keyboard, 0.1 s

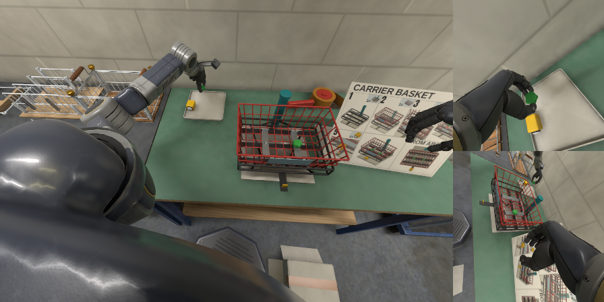R 478 339 235, 0 100 0, -74 0 67, 30, tips 15 24 124, 21 70 125, 4 69 125, -13 70 122, -27 72 109. L -118 513 668, 0 100 1, -7 1 -100, 24, tips 15 -27 124, 24 -66 125, 6 -66 125, -10 -41 57, -21 -41 52. Base. Head 28 58. Camera 617, 0 85 53, 100 0 0

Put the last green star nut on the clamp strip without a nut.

R> x1 L> d13 r13 s16 e3 x15
